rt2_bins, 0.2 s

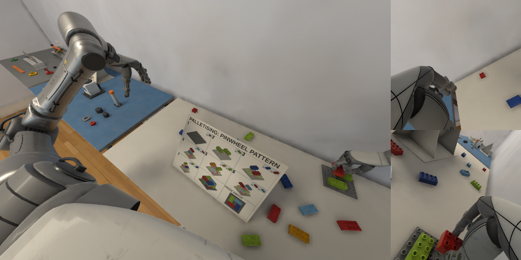R 652 -482 73, 1 2 -100, 11 99 2, 13, tips 16 32 133, 18 72 135, 7 49 68, -11 47 60. L 495 458 366, 0 0 -100, -100 0 0, 104, tips 9 10 133, 25 -112 135, 7 -113 135, -11 -113 131. Base. Camera 127 32 664, 61 27 -75, 40 -91 0

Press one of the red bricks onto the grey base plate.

0 127 127 120 128 129 131 255 128 128 128 128 128 128 128 128 128 128 128 128 128 128 128 128 128 128 0 128 128 128 128 128 128 128 128 128 128 128 128 128 128 128
